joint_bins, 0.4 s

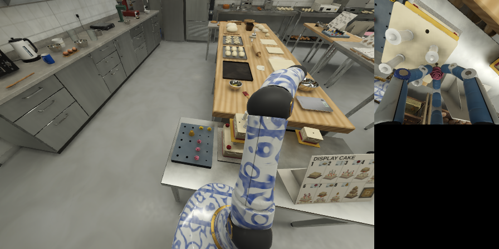R joints -10 38 -45 77 27 76 53, 559 -158 293, 0 1 -100, 3 -100 -1, 22, tips 0 -18 145, 17 9 145, -17 10 146. Torso joints 580. Base. Camera 16 165 801, 64 12 -76, 18 -98 0

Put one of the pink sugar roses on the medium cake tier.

127 129 130 137 129 117 126 14 128 128 128 128 128 128 128 128 128 128 128 128 128
